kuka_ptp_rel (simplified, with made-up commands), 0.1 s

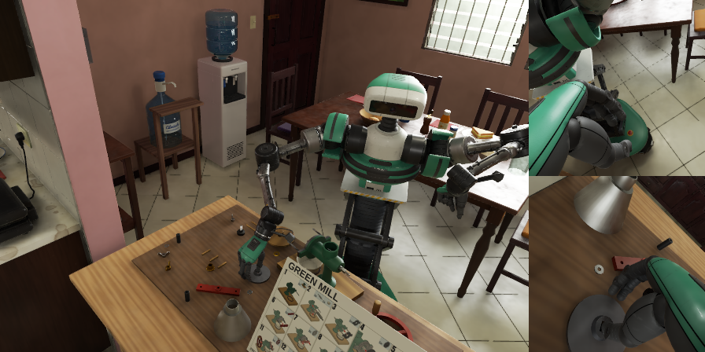R joints 75 55 -78 83 47 -62 62, 623 -352 35, -2 0 -100, 91 -42 -1, 35, tips 12 20 125, 23 70 125, 6 69 126, -10 40 66, -21 39 60. L joints 149 44 -134 100 144 -115 -120, 355 268 296, -3 29 -96, 98 20 3, 26, tips 15 -26 125, 24 -67 125, 6 -67 125, -10 -40 66, -21 -39 59. Torso joints 248. Base. Camera 1529 -36 1026, -81 -26 -52, -33 94 4

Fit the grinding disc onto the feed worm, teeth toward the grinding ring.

R: PTP_REL {A1 -0.03, A2 0.05, A3 -0.05, A4 0.10, A5 -0.27, A6 -0.02, A7 0.15}
R: GRIP(31.1)
L: GRIP(26.4)
